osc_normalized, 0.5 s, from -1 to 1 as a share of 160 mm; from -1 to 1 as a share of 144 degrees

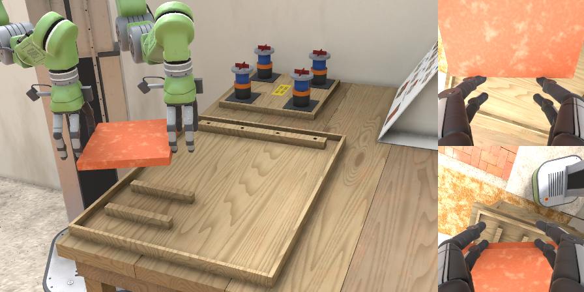R 534 57 976, 0 1 -100, -98 18 1, 84, tips 18 -50 147, 18 50 146, -18 51 146, -18 -50 147. L 577 300 986, 0 1 -100, -98 18 0, 85, tips 19 51 146, 18 -50 146, -18 -50 147, -18 50 147. Base. Camera 1667 257 1515, -88 10 -46, 13 99 -5

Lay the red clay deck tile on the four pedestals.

[-0.023, -0.002, 0.015, 0.001, -0.001, 0.000, -0.35, 0.000, 0.000, 0.000, 0.000, 0.000, 0.000, 0.000, 0.000, 0.000, 0.000, 0.000, 0.000, -0.026, -0.001, 0.018, 0.001, -0.001, 0.000, -0.38, 0.000, 0.000, 0.000, 0.000, -0.007, 0.001, 0.000, 0.000, 0.000, 0.000, 0.000, 0.000, -0.070, 0.067, 0.093]
